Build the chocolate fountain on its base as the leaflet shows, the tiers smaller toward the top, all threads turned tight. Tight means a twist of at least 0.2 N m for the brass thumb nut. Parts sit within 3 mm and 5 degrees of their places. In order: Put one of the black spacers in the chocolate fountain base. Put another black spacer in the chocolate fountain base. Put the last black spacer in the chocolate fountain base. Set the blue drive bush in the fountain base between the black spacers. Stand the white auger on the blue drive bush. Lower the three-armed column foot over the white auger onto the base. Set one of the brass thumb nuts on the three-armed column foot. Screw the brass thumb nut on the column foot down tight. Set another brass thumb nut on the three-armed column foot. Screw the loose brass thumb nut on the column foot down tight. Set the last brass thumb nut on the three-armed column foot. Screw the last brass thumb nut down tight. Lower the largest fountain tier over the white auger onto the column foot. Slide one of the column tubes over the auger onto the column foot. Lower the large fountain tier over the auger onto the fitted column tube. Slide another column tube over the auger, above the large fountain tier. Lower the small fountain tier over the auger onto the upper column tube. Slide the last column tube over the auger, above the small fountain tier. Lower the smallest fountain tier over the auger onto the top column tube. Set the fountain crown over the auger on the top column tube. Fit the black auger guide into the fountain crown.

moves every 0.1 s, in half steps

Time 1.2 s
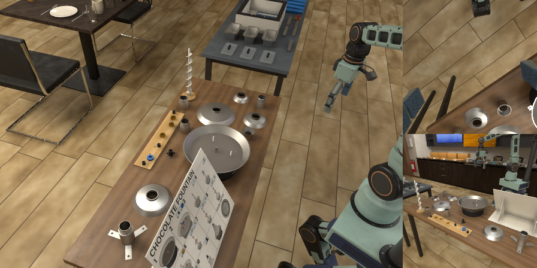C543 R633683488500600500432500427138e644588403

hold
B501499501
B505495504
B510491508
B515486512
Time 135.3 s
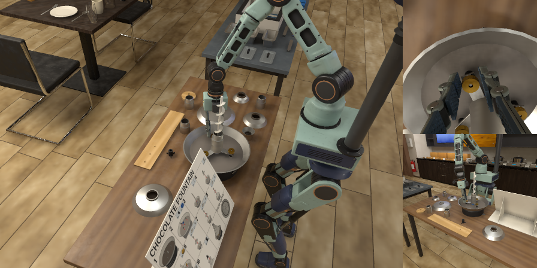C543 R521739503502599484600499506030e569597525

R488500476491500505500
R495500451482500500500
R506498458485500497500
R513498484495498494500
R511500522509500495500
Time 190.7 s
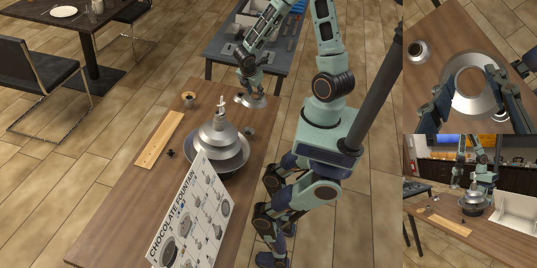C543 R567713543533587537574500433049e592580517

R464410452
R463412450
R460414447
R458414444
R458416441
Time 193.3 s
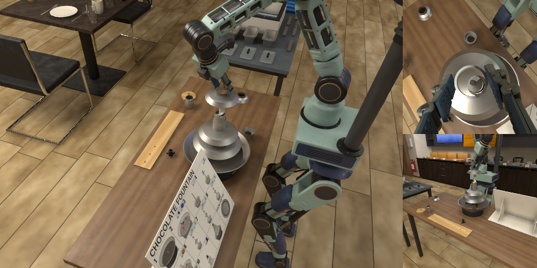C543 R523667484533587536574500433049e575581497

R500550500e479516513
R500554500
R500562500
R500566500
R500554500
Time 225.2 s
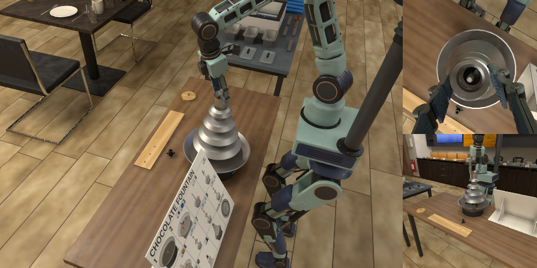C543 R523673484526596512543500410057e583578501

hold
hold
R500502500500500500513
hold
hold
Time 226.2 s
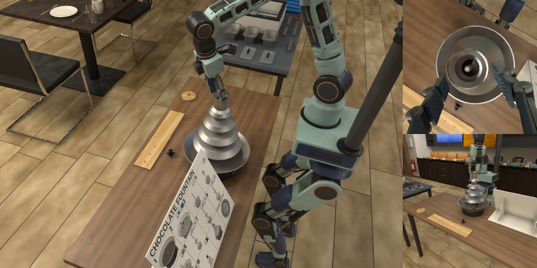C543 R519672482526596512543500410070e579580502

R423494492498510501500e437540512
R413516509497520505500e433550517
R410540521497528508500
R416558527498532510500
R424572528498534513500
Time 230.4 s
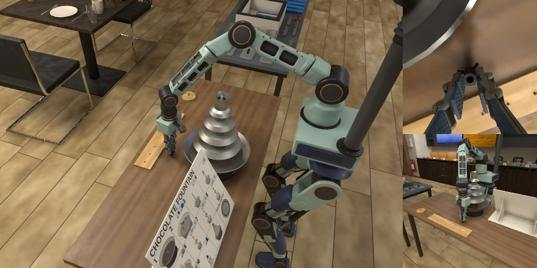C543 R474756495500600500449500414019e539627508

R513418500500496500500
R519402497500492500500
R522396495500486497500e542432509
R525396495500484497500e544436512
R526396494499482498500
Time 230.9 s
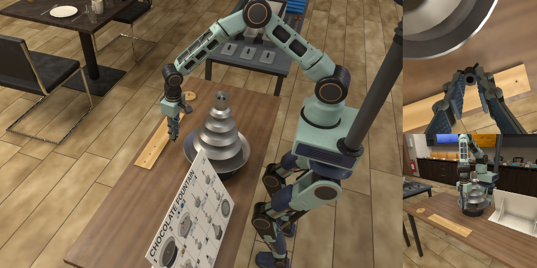C543 R479729494499600500457500410019e550608510

R529396494499482498500
R532398494500482497500
R532396494500482497500
R533396493499482498500
R536398493499482498500e557454496
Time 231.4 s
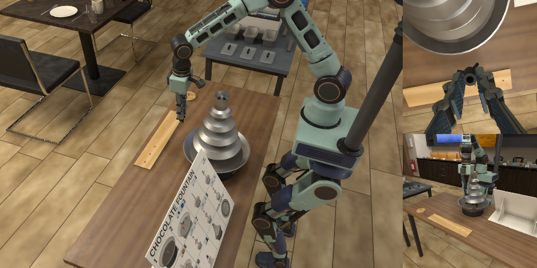C543 R487702492499600500471500404019e565591509

R538400492500482497500e559456495
R542402491500482497500e558458488
R545404491499482498500
R549404490499482498500
R553406489500482497500
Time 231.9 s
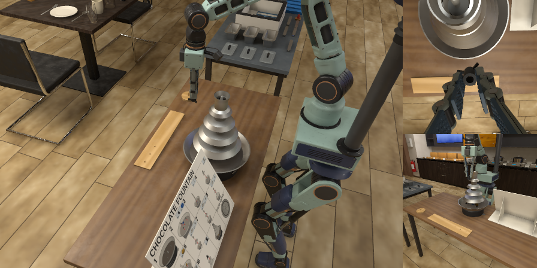C543 R498675490499600500488500401019e583579504

R562414486500482497500
R572424486499484498500
R575446486499488498500
R572478486500492497500
R558504488500494497500
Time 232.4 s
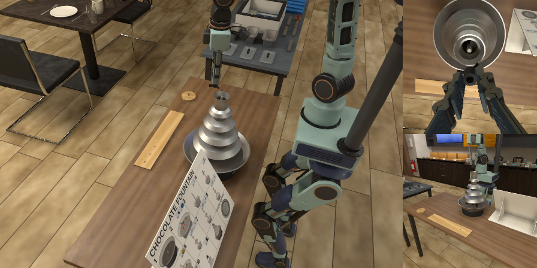C543 R517656486499600500503500400019e605569488

R538516492
R519516497
hold
hold
hold
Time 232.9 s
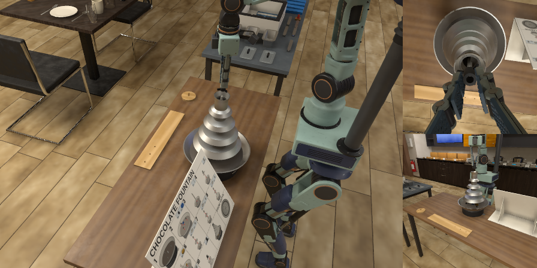C543 R524658484501600500505500400019e609568483

R500510500
R500522500
R499526498
R499524498500502500500
R500518500
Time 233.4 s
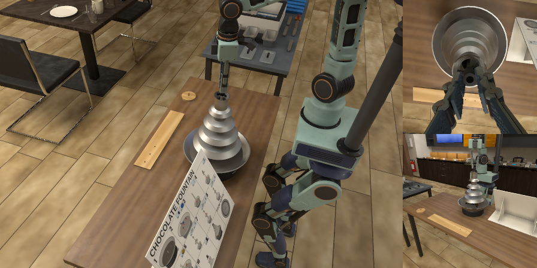C543 R524664484501600500504500400019e608569485

R498514501
R498512501
R500514500
R500518500
R500518500
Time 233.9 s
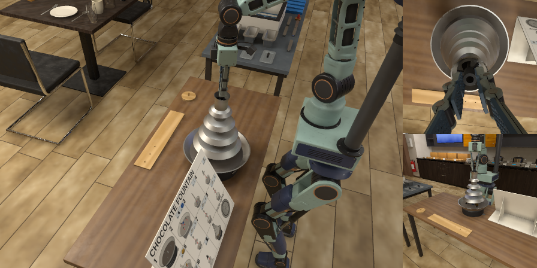C543 R524668484501600500504500400019e606569487

R500512500
hold
hold
R500500500500500500531
hold
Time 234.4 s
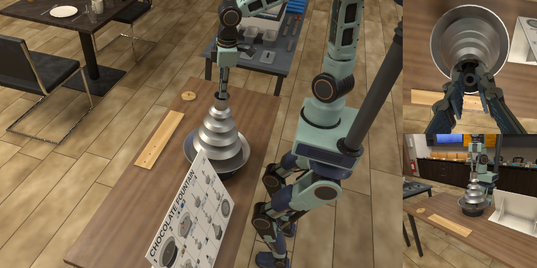C543 R524669484501600500504500400023e606569488

hold
hold
hold
hold
R500492500
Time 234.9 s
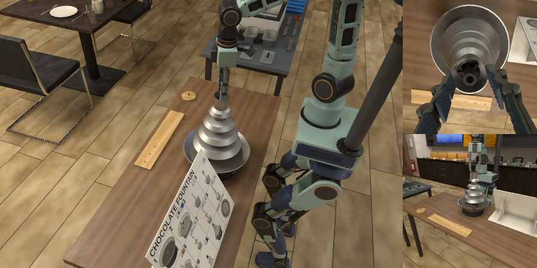C543 R524669484501600500504500400051e606569487

R500476500
R500462506
R503458516
R506458537
R508462562
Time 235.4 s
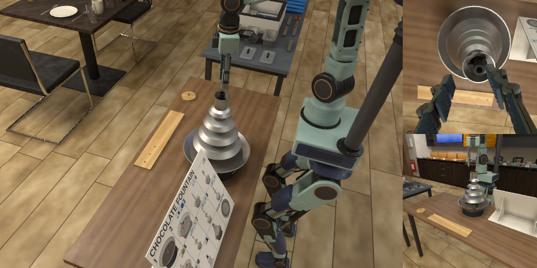C543 R525659490500600500504500400051e609568484

R508470577
R509480584500500500500
R509488579
R511494565
R506496547
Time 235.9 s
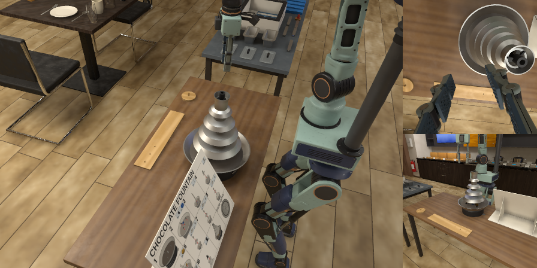C543 R527654509500600499504499400051e610568485

R503498534
R503500521
hold
hold
hold
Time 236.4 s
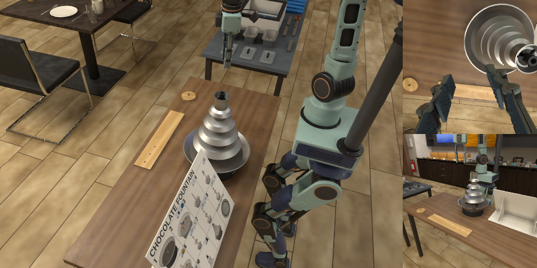C543 R528654514500600500504500400051e610569487

hold
hold
hold
hold
hold
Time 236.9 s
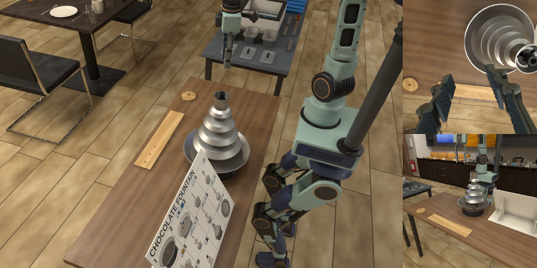C543 R528654514500600500504500400051e610569486

hold
hold
hold
hold
hold
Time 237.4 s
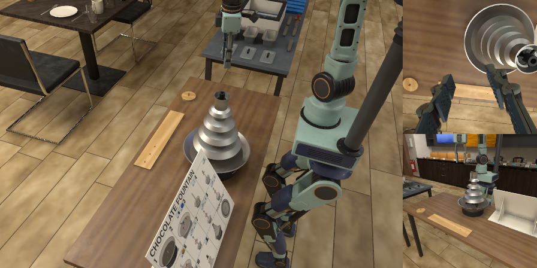C543 R528654514500600500504500400051e610569486

done
